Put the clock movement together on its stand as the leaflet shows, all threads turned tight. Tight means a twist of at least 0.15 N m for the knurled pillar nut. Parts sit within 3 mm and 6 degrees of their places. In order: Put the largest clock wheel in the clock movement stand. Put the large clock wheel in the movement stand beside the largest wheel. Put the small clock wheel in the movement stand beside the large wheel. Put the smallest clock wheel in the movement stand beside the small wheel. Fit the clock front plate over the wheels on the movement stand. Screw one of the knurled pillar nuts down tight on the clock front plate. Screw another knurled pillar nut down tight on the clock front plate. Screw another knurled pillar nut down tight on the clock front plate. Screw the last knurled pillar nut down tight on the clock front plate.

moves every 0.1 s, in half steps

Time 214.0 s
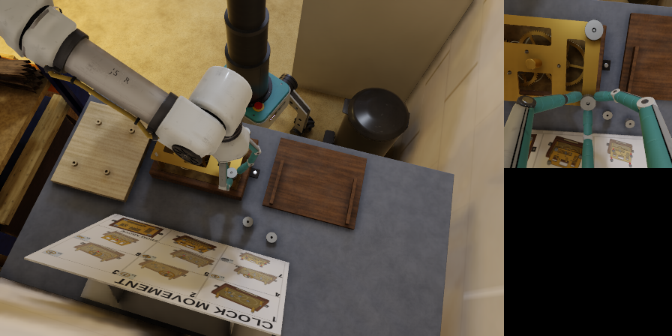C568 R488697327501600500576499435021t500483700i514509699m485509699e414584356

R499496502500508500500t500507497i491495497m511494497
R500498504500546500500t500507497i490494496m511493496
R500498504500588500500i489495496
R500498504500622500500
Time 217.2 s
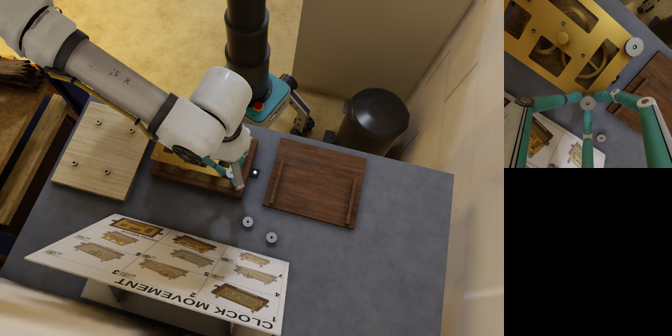C568 R488697327501600500599499486020t500483699i514508699m485508700e414583356

R499496502500420500500t500498500i501501500m499501500
R501496503500382500500t500497500i502501500m498501500
R501498503500368500500i502501500
R500498504500364500500m498501500
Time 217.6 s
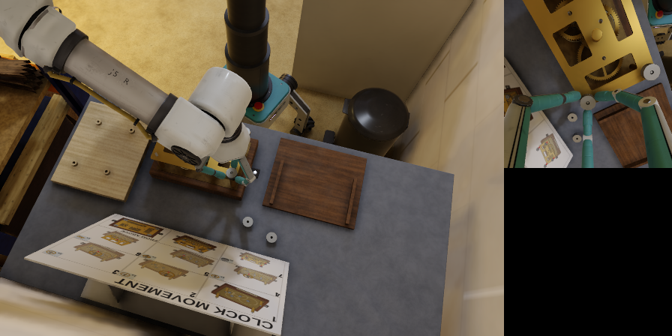C568 R488697327501600501592499539026t500480699i516510699m482509700e414583356

R500498504499364502500t500499500i502501500m498501500
R501498503499364502500
R501498503500364500500i502500500
R501498503500364500500t500499500
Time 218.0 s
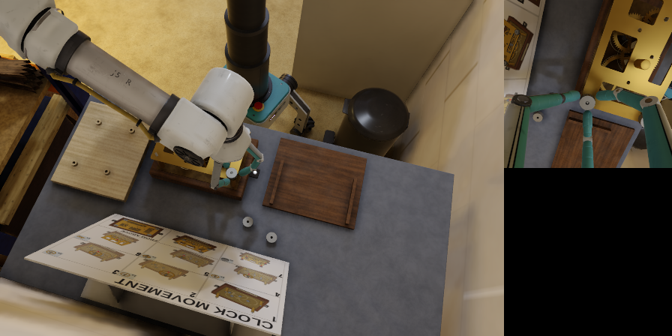C568 R488697327500600501536499593030t500479699i518511699m481510700e414584356

R500496504500364500500i501500500
R500496504500364500500
R500496504500364500500
R501498503500364500500
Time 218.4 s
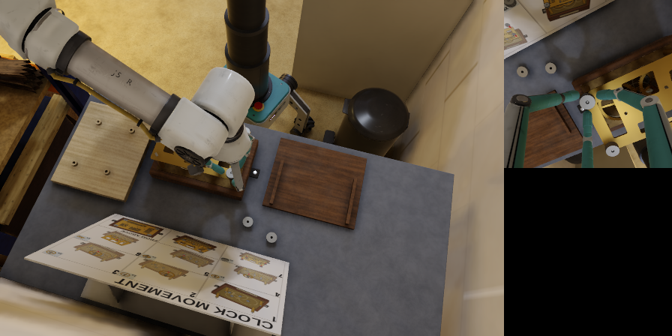C568 R488697327499600501458499591031t500478699i519511699m481510700e414584356

R499498502500364500500
R498498504500364500500
R498498504500364500500
R500498504500364500500
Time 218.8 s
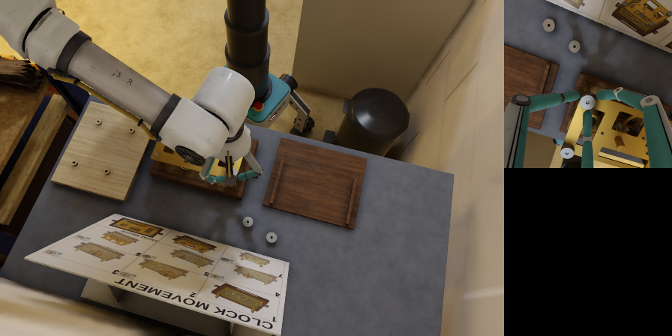C568 R488697327499600500406499533031t500478699i519511699m481510700e414584356

R501498503500364500500
R501496503500364500500
R501496503500364500500
R500496504500364500500e495500502
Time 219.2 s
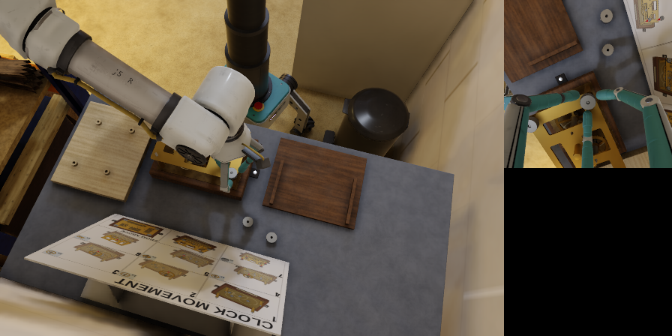C568 R488697327499600500411499455031t500478699i519511699m481510700e414584356

R500498504500364500500
R500498504500364500500
R499498502500364500500t500501500i498499500m504499499
R499496502500364500500t500504500i496498500m505498499
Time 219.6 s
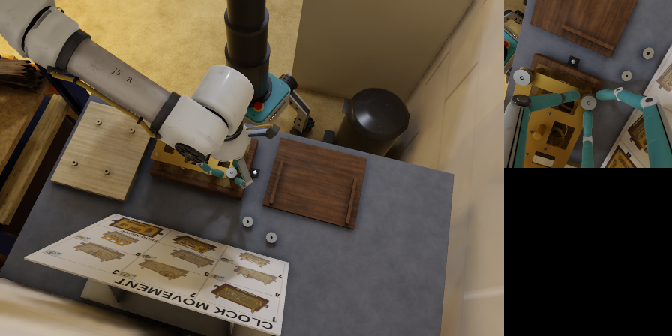C568 R488697327500600499471499404030t500478699i519511699m481510700e414584356

R499496502500372500500m505498500
R501496503500408500500t500504500i496498500m504498500
Rt500504500i496498500m504498500
R500498504500484500500i501500500m501500500
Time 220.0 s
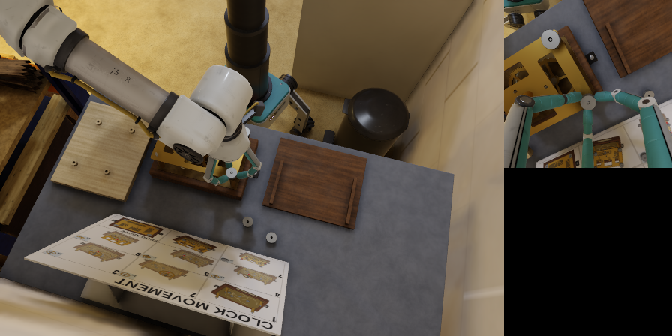C568 R488697327500600499529499404022t500483699i515510700m485508700e414583356

Rt500501500i497497499m504499499
Rt500505498i491493496m511495496
R501498503500508500500t500509496i486491494m516492494
R501498503500546500500t500509497i486492495
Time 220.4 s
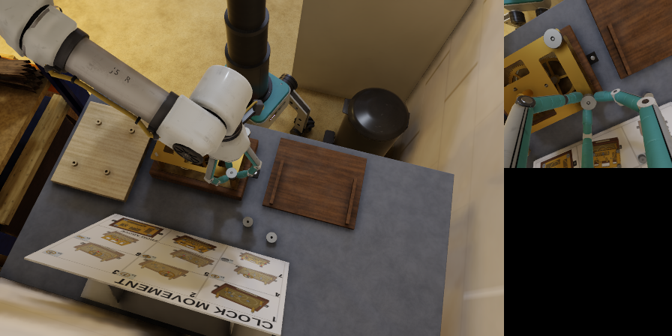C568 R488697327500600499529499404019t500484699i514509699m486507699e414583356

R501498503500588500500m514494495
R501496503500622500500t500506498i489495496m512495496
R500498504500634500500m510493496
R501498503500638500500i488496496
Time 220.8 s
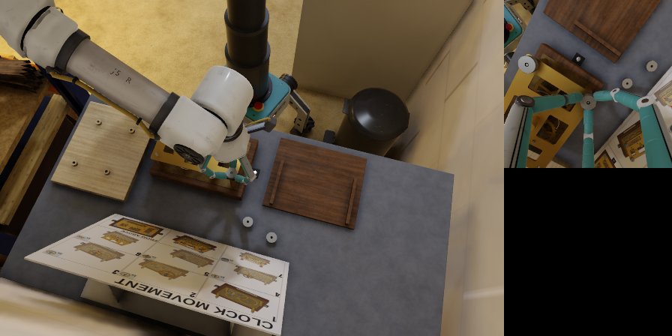C568 R488697327500600500470500404019t500484698i515508699m487508699e414584356

R500498504500640500500
R500496504500640500500
R500496504498640499500
R501498503498638499500
